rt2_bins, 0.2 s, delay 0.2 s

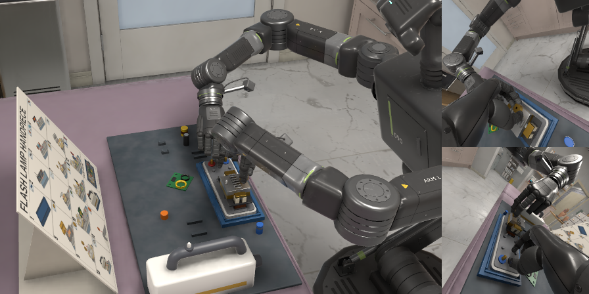R 524 -206 54, 7 26 -96, 21 94 27, 3, tips 15 34 124, 16 60 125, 7 43 74, -10 40 66, -21 39 59. L 502 -86 101, -1 -1 -100, 51 86 -1, 13, tips 15 -31 124, 24 -58 124, 5 -61 125, -10 -43 56, -22 -42 51. Camera 922 867 950, -28 -75 -60, -94 33 3

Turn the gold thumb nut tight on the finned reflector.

0 128 128 128 128 128 128 207 128 128 128 128 128 128 128 128 128 128 128 128 128 128 128 128 128 128 127 128 194 204 128 131 128 128 126 128 128 125 128 128 128 128 128 128 128
